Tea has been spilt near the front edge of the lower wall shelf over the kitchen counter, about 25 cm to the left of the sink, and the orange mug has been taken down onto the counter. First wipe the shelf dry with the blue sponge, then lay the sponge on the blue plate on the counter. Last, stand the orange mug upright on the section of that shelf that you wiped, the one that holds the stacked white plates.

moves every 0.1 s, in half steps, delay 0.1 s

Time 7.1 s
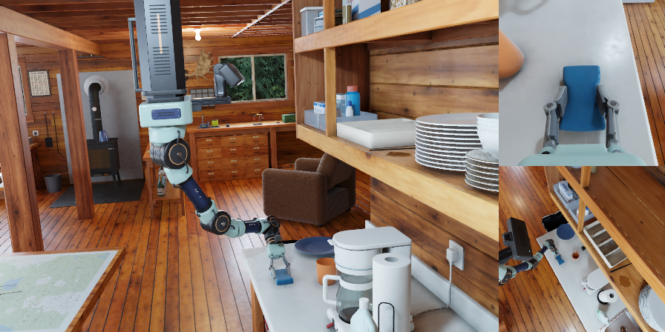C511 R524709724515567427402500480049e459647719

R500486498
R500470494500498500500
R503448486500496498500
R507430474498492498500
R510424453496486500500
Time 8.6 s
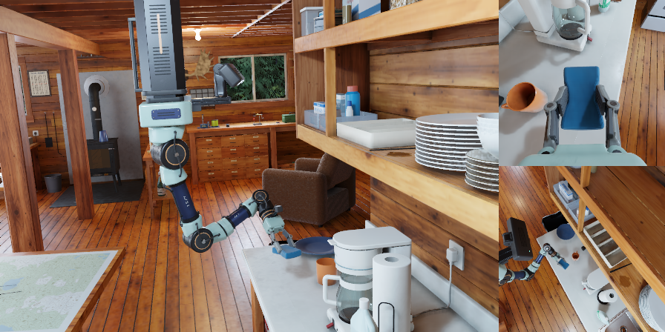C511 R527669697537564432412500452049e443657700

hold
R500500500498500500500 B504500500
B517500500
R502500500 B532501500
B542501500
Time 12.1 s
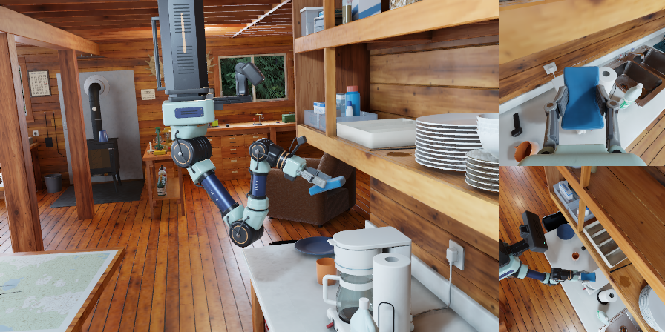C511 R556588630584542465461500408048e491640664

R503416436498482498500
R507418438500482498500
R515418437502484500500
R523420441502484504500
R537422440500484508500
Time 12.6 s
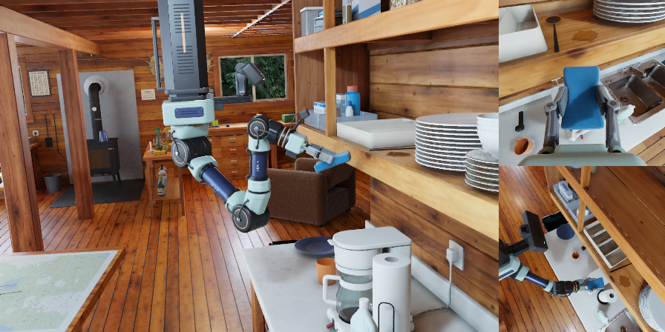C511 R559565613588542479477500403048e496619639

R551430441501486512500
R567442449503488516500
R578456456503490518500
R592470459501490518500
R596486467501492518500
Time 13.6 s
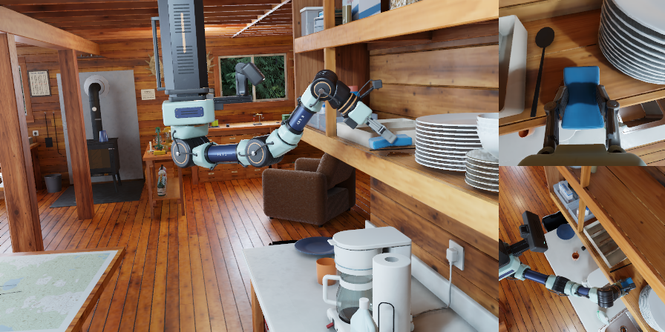C511 R598552593576565498496501400048e510564633

R516540503498502502500
R507538514498498502500
R499526528498492502500
R496516542500486502500
R495508554500482500500
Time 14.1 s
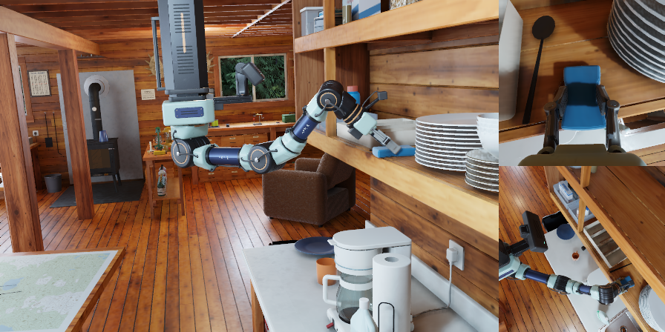C511 R600559597575567500500500400049e512569635

R497506554500482500500
R502506548502484502500
R517504527
R528504507500500502500
R525502481500508500500
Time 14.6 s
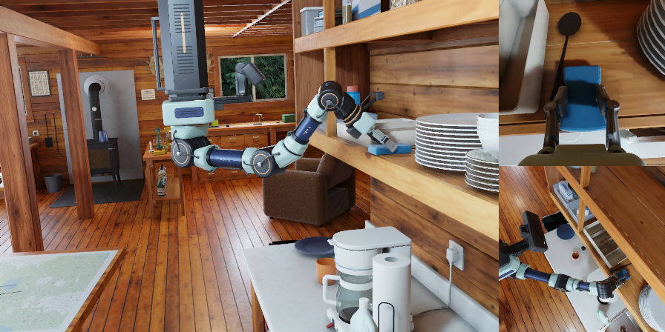C511 R601560608574567508511500401049e514573638

R516504459500514500500
R505502446500518500500
R499502444500518500500
R492494452500514498500
R484484465500510498500
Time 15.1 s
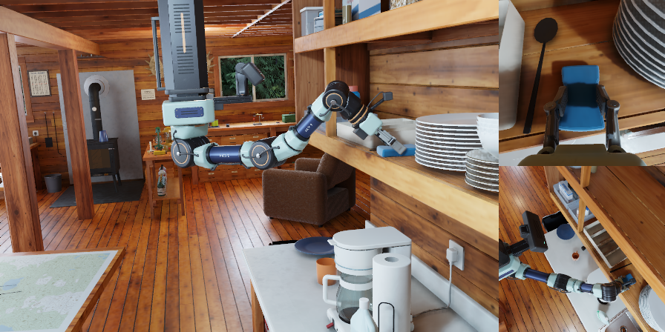C511 R604560596575567499499500400049e513566637

R477470479500506496500
R469458490498502492500
R451464488497500488500
R431476483499498484500
R419486480501496482500
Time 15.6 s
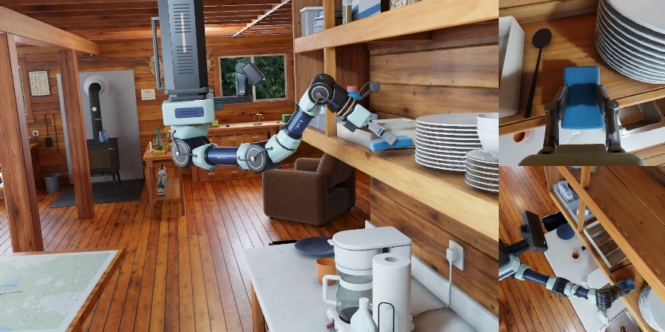C511 R594551591579561496495499400048e509568632

R421488480501496482500
R437492483499498486500
R457496488499498490500
R478498495
hold
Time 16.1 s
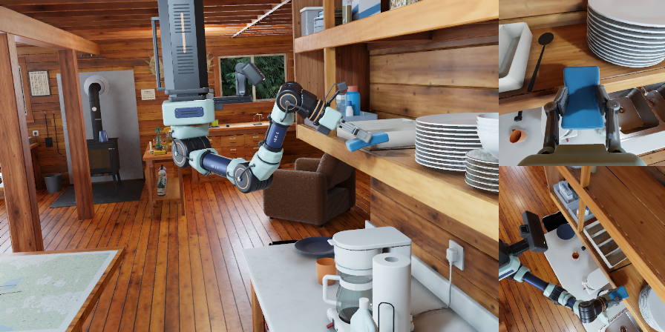C511 R577549587587550496496499400048e500582624

hold
hold
R491504512502498498500
R477510527502496498500
R460518546500492496500
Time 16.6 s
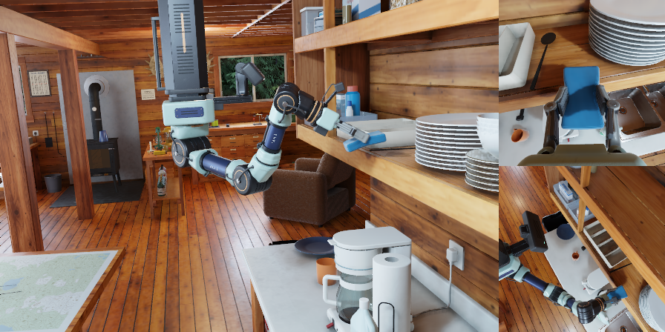C511 R576549589587549498498500400048e499583624

R451526565500490494500
R446538577500488494500
R448544583502486494500
R452550589502486494500
R460552590502486494500
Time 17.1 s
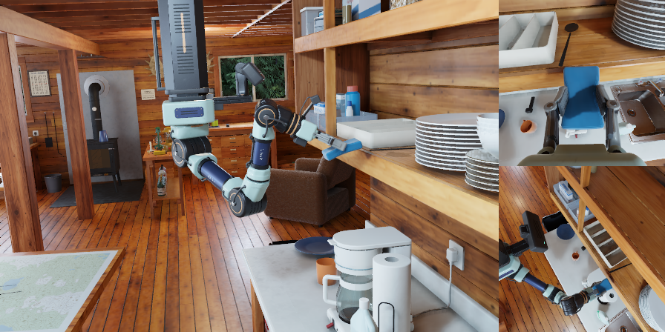C511 R562558608590544505506500400048e494602626

R469556592502486496500
R475558591502486498500
R481562593502488500500
R487564591500488500500
R495564590500488502500
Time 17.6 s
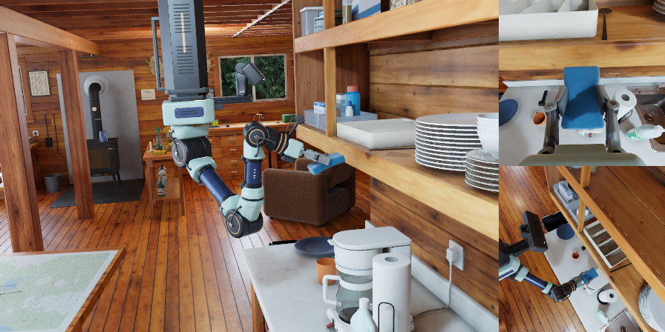C511 R555574633590541514516500401048e490622638

R499564592500488502500
R503562590500490504500
R505564592500490504500
R509564592500490504500
R509562590500490504500
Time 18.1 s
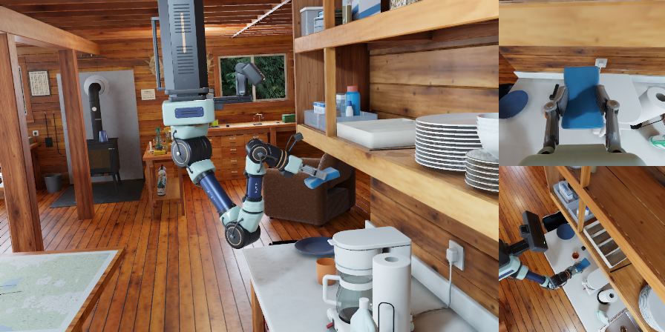C511 R556591657588542522524500403048e488638656

R511562592498492506500
R511558590498492506500
R513558593498492504500
R513558591498494504500
R513558593500494506500
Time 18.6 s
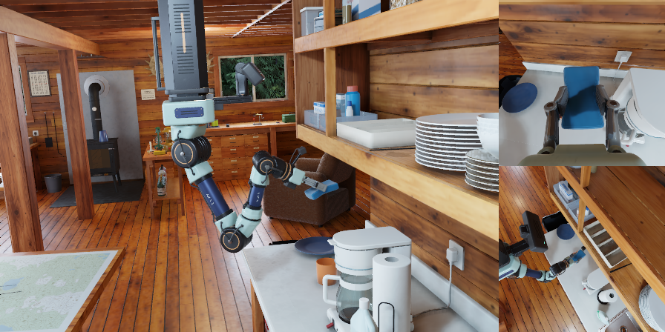C511 R559608682584546527531499405048e481649676

R511556592500494506500
R513556593498494504500
R513554593498494504500
R513554595498494506500
R511556596498496506500
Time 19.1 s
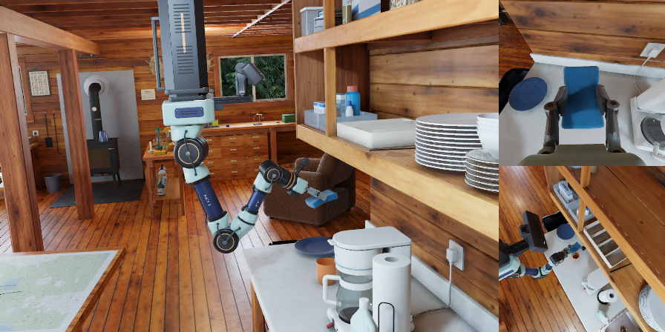C511 R563623708580551531536500407048e472655691

R511554592498496504500
R511554594498496504500
R513554593498496504500
R511556594500496506500
R511558596500496506500
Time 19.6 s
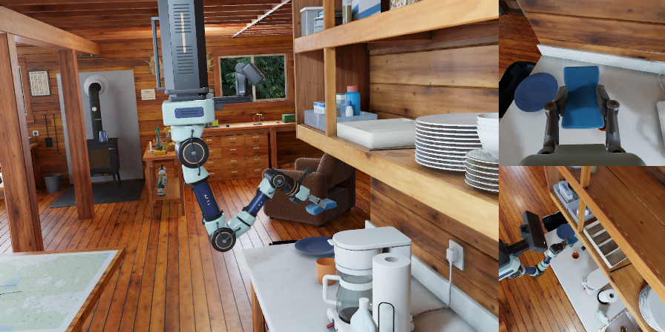C511 R566638734576556532539499408048e466656698

R511558594498496504500
R511558592498496504500
R511556590498496504500
R511558590500496504500
R509562592500496506500
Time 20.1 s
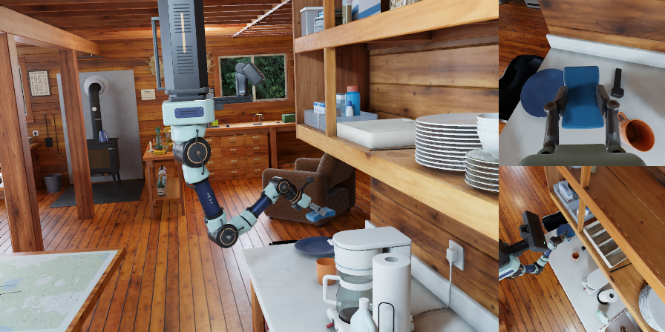C511 R569654759573560533542499409048e467655705

R509560590498496506500
R511562590498496504500
R510564586500496504500
R510566584500496504500
R510570582498498504500
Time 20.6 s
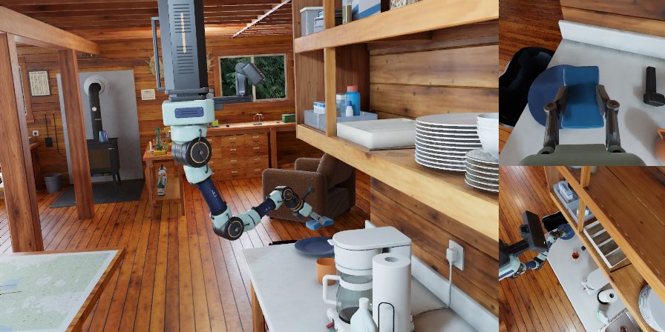C511 R571672783569564535545500411048e472652715

R508574576498498506500
R507582568
R507586554500498504500
R504584538
R505570524500498502500
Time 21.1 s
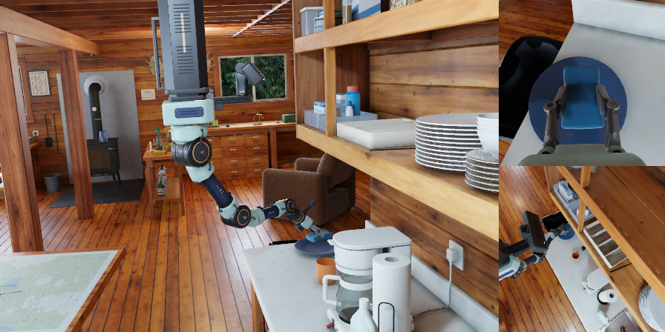C511 R573694802566567535547499412048e480644727

R503552510
R502534502
R502520498
hold
hold
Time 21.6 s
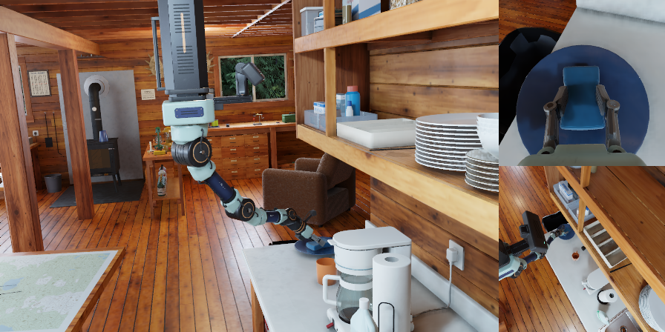C511 R573705804566567535548500412049e484639733

hold
hold
R500502500500500500540
R500502500500500500540
R500500500500500500540
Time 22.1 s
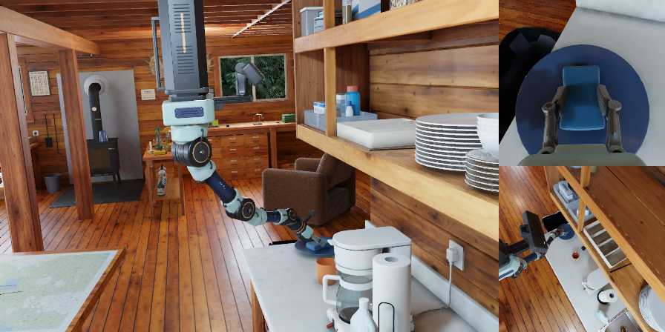C511 R573705804565567535548500412056e485639733

R500498500500500500535
hold
R500500500
hold
hold
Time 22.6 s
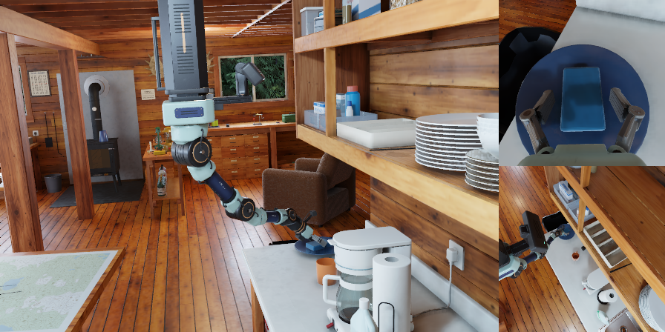C511 R573705804565567535548500412094e485639733

R500498500
R498484498
R494468496
R488448491
R481432481
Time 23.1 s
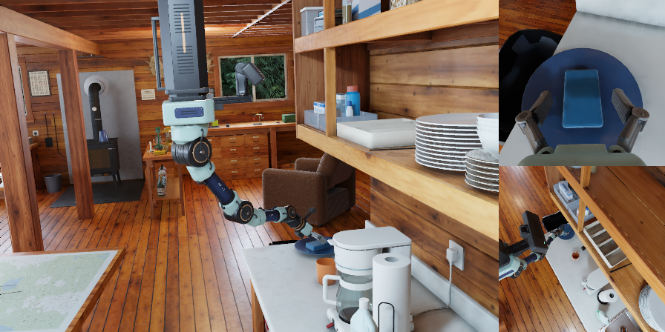C511 R572700803565567535548500412096e483641731

R476436459
R473444435
R470462415502500498500
R469476405
R471486401
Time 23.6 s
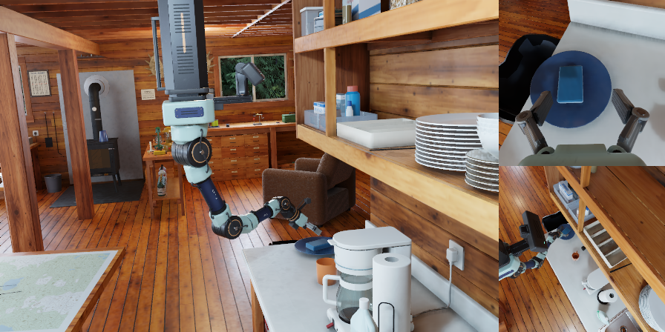C511 R565685787565566536548501412096e471651717

R473490401500502498500
R473494397
R473498399500500498500
R475500399
R473502395500502498500
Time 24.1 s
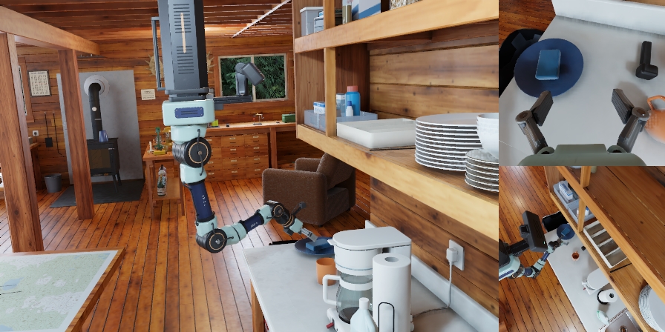C511 R557683760566565537548500412096e456658700

R473502397
R473504397500502498500
R477504397
R477506395500500498500
R477506395
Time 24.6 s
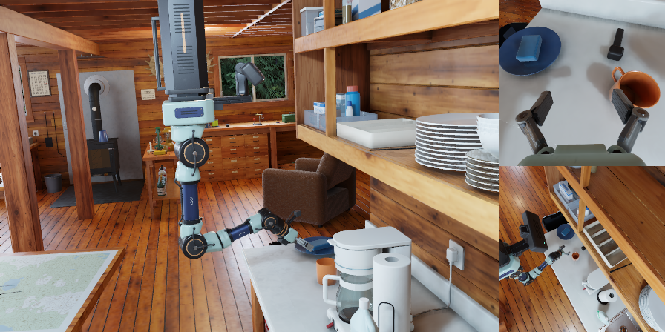C511 R549683732567564537548500412096e439659691

R477508397500502498500
R483510401
R487514405500502498500
R496518418
R505522442
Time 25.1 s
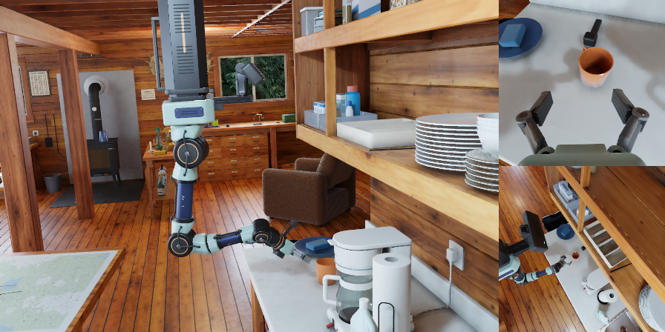C511 R544685706568563538548500412096e429658695

R518522467
R522520491
R516514501
hold
hold
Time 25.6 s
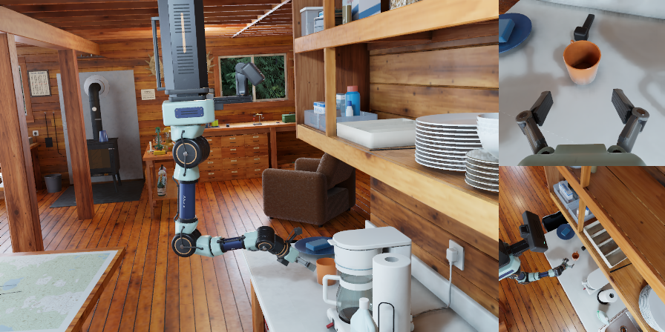C511 R547690700568563537548500412096e433658695

hold
R510502505
R525506513502500498500
R543510522
R553514527502500498500
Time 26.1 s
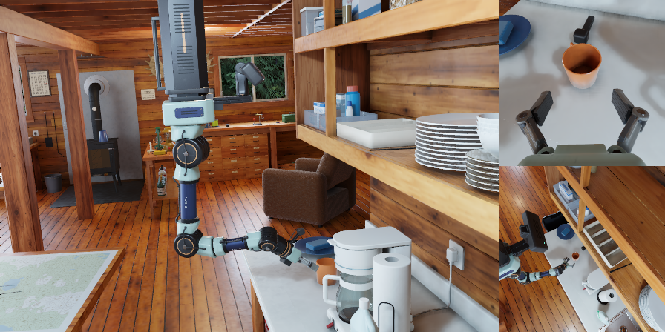C511 R551691702569562537548500412096e435659695

R566520533502500496500
R566526535
R558528529
R541526522500500498500
R527522515
